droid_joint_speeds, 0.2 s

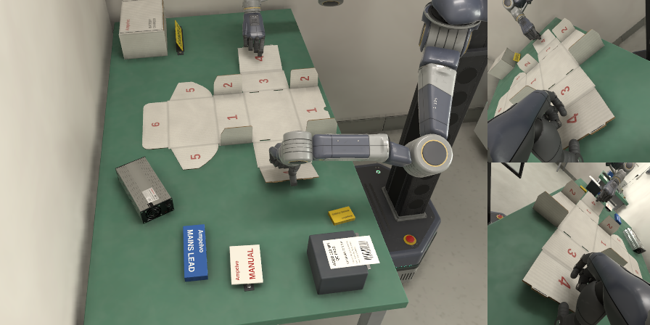R joints 65 52 -65 74 82 -97 -86, 448 -315 43, 1 -2 -100, 3 100 -2, 28, tips 17 16 108, 17 75 108, 6 43 74, -10 40 66, -21 39 60. L joints 62 58 -74 73 90 -90 -85, 462 286 42, 0 2 -100, 2 100 2, 28, tips 18 -16 108, 17 -74 107, 6 -44 74, -10 -40 66, -21 -39 60. Torso joints 567. Base. Camera 705 1146 1019, -9 -68 -72, -99 15 -1

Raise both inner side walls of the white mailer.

[-0.10, 0.10, -0.04, 0.41, -0.16, -0.03, 0.48, 0.88, -0.002, 0.006, -0.003, 0.000, 0.000, 0.000, 0.000, 0.000, 0.000, 0.000, 0.000, 0.000, 0.000, 0.000, 0.000, -0.12, 0.15, -0.02, 0.37, -0.18, 0.01, 0.53, 0.88, -0.003, -0.005, -0.004, 0.000, 0.000, 0.000, 0.000, 0.000, 0.000, 0.000, 0.000, 0.000, 0.000, 0.000, 0.000, -0.001, 0.000, 0.000, 0.00]
